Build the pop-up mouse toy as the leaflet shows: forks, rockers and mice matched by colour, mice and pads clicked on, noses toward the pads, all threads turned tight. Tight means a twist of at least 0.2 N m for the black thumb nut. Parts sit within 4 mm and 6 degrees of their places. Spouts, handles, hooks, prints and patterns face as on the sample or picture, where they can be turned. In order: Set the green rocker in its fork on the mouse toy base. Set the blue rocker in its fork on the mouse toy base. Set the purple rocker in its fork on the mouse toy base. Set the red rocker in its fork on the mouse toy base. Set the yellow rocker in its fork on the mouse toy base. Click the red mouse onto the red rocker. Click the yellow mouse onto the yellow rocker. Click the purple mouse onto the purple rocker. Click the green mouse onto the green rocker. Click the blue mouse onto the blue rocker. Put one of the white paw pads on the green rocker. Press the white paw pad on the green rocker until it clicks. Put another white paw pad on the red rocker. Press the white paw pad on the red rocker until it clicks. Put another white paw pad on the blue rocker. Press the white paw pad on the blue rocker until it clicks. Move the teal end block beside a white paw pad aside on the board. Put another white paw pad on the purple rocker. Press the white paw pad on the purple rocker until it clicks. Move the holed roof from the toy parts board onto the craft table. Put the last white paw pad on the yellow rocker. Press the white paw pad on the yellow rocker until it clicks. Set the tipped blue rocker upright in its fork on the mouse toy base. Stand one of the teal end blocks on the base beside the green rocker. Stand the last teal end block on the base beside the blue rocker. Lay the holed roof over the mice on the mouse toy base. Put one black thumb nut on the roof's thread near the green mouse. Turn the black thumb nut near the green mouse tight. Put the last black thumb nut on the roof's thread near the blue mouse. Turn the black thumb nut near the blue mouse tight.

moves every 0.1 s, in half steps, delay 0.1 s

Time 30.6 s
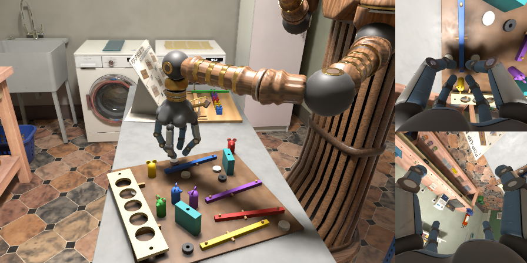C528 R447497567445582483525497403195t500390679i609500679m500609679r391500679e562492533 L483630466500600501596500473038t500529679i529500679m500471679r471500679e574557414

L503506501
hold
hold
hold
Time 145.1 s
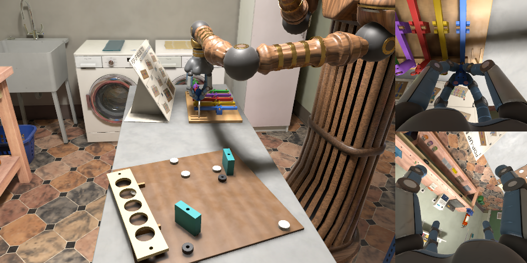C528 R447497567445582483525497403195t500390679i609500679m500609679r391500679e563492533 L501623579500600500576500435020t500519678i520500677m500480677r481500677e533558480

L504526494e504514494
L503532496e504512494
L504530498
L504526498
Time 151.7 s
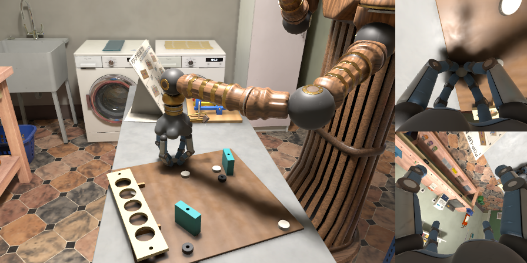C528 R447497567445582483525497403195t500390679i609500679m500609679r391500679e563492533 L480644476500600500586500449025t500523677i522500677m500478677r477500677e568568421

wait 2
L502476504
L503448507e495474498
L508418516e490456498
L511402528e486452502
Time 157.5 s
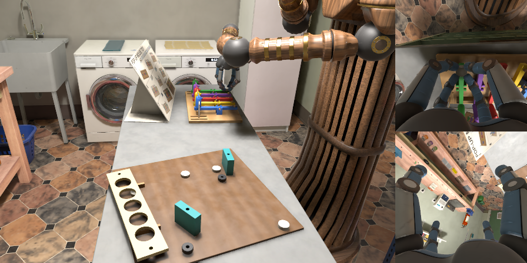C528 R447497567445582483525497403195t500390679i609500679m500609679r391500679e563492532 L539634637500600500576500435025t500523677i522501677m500478677r477500677e536562534

hold
Lt500497498i496500498m500504498r504500498
Lt500501500i499500500m500501500r501500500
Li501500500m500499500r499500500
Lt500502500i502500500m500498500r498500500
Lt500502500i502500500m500497500r498500500
Lt500502500i502500500r498500500
Li502500500m500498500r498500500
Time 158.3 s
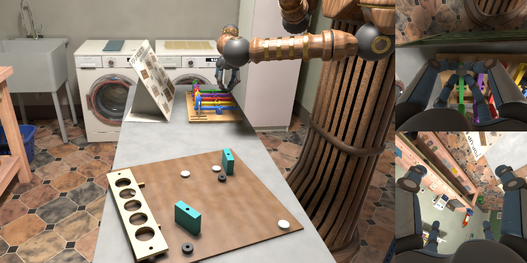C528 R447497567445582483525497403195t500390679i609500679m500609679r391500679e563492532 L539634637500600500576500435029t500525677i524501678m500477677r476500677e536562534

Lt500502500i504500500m500497500
L502494499t500503501i504500501m500496501r497500501
L502484499
L504480498t500497501i497499501m500502501r501500501
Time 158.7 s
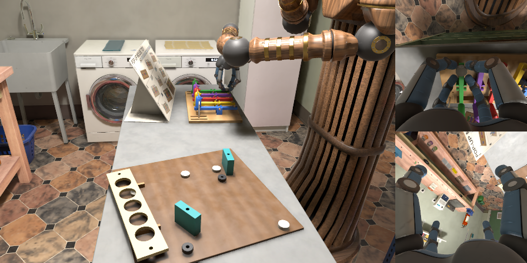C528 R447497567445582483525497403195t500390679i609500679m500609679r391500679e563492532 L539633637500600500576500435036t500528678i528501678m500472678r473500677e536562534

L504482498r502500501
L504486498t500496500m500504500r503500501
L504490498t500495500i495500500m500505500r504500500
L505494497i495500500r505500500
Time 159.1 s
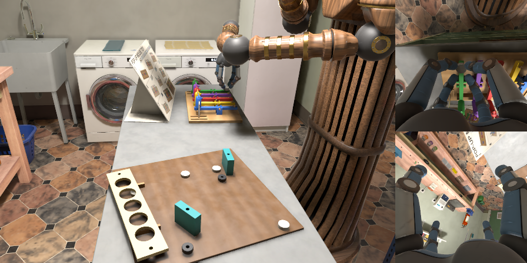C528 R447497567445582483525497403195t500390679i609500679m500609679r391500679e563492532 L539630637500600500576500435030t500525679i525500679m500475679r474500679e536561534

L505496497t500496500i495500500m500505500r505500500
Lt500495500i495500500m500505500r505500500
L504500500i495500500m500505500r505500500
Lt500495500i495500500m500505500r505500500
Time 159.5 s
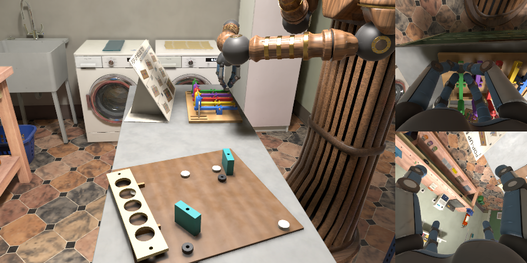C528 R447497567445582483525497403195t500390679i609500679m500609679r391500679e563492532 L539629637500600500576500435019t500519679i519500679m500480679r480500679e536561534

L504502498t500495500i494500500m500505500r505500500
L503504496t500495500i495500500m500505500r505500500
L504508498t500499500i498500499m500501499r502500499
L506510499t500494496i489500494m500510494r511500494
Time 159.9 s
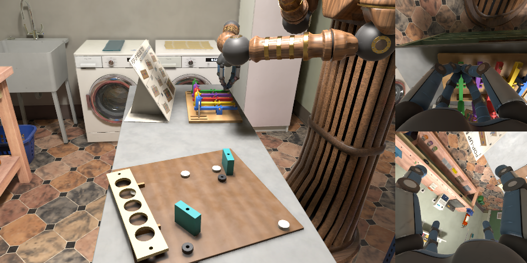C528 R447497567445582483525497403195t500390679i609500679m500609679r391500679e563492532 L540630637500600500576500435008t500513679i513500679m500486679r485500679e536561534

L511514499t500487493i481500488m500519489r519500489
L513516500t500483490i475500484m500525485r524500485
L513518499t500490495i484500491m500515492r515500492
L508518498t500502502i502500502m500498502r498500502
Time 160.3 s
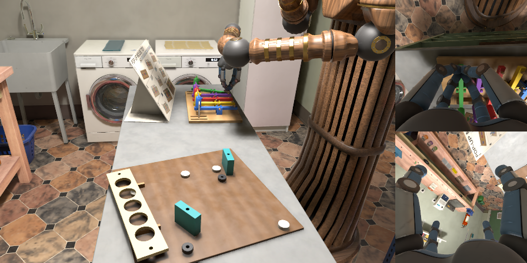C528 R447497567445582483525497403195t500390679i609500679m500609679r391500679e563492532 L542634637500600500576500435001t500510677i510500677m500490677r490500677e537563534

L504518498t500501500i500499500m500499500r499499500e500504500
L504518498t500499499i498499498m500501499r501499499
L504524498t500500499i501499500m500498502r498499502
L504524498t500500501m500497503
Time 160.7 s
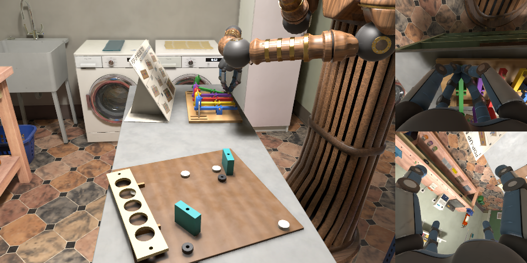C528 R447497567445582483525497403195t500390679i609500679m500609679r391500679e562492532 L542636637499600500576501435003t500512678i512500678m500489676r489501676e537564534

L504524498
Lr497498504
Lm500496504
Lt500500499m500495504r496498504
L504518498r495498504
L504504498i498499499m500494504r494498504
